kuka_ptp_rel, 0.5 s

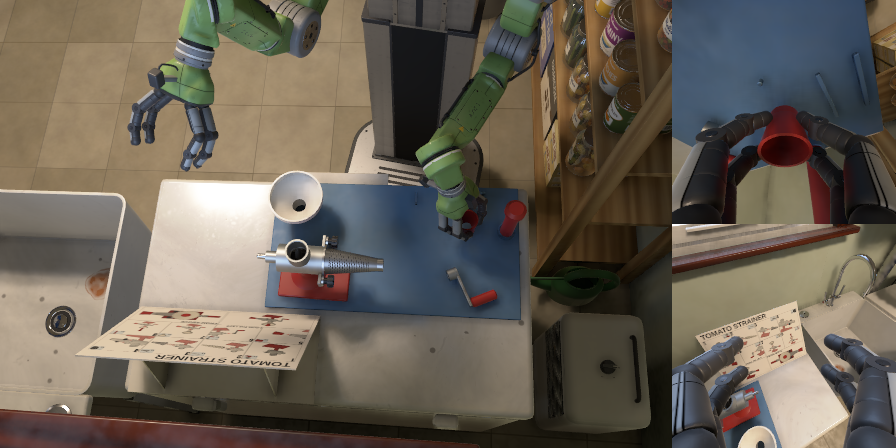R joints 15 -35 96 95 44 -126 134, 497 -310 497, 79 -21 -58, -26 -97 0, 84, tips 18 -50 147, 18 50 147, -18 50 147, -18 -50 146. L joints -17 -39 46 94 20 -120 31, 359 200 55, 14 32 -94, -92 40 -1, 23, tips 20 19 145, 18 -20 146, -18 -17 145, -18 18 145. Torso joints 831. Base. Camera 868 171 1424, -31 -18 -94, -25 96 -10

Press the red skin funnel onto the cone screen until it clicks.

R: GRIP(84.5)
L: PTP_REL {A1 -0.18, A2 -1.16, A3 2.48, A4 1.10, A5 1.98, A6 -3.62, A7 1.43}
L: GRIP(8.6)
L: SET_index({index_x 1.0, index_y 0.3, index_z 1.0})
L: SET_middle({middle_x 1.0, middle_y -0.9, middle_z 1.0})
L: SET_ring({ring_x 1.0, ring_y 0.7, ring_z 0.3})
